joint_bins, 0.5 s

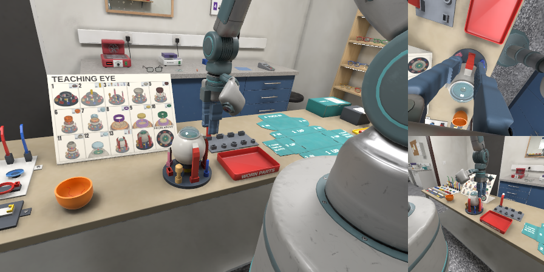R joints -2 38 116 -1 26 -86, 511 17 162, 0 -1 -100, -100 1 0, 30. Torso joints 370. Base. Camera -77 342 481, 79 -40 -46, -41 -91 8

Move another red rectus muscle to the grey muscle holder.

128 151 123 127 109 129 85 128 128 128 128
